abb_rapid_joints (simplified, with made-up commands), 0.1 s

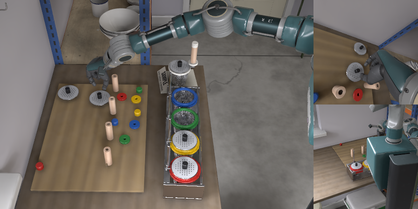R joints 85 18 -112 43 74 -44 53, 782 -157 78, -1 0 -100, 98 -21 -1, 15, tips 15 26 124, 15 68 125, 6 44 74, -10 40 66, -21 39 59. Torso joints 773. Base. Camera 333 765 1047, 17 -66 -73, -97 -25 1
MoveAbsJ [85.2,17.8,-112.1,42.8,74.4,-43.9,52.8], v10, fine, tool0;
g_MoveTo 14.9;
Set_thumb [15.1,26.1,124.1];
Set_index [15.2,68.3,125.3];
Set_middle [6.4,43.7,74.5];
Set_ring [-10.0,40.5,65.6];
Set_little [-21.3,38.6,59.3];
Set_torso [772.8];
Set_base [0.0,0.0,0.0];

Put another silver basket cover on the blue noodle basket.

MoveAbsJ [84.0,16.9,-111.8,41.3,74.1,-42.7,52.6], v80, fine, tool0;
g_MoveTo 14.8;
Set_thumb [15.2,26.1,124.1];
Set_index [15.0,67.2,125.3];
Set_middle [6.4,43.9,74.6];
Set_ring [-10.1,40.4,65.6];
Set_little [-20.6,38.8,59.0];
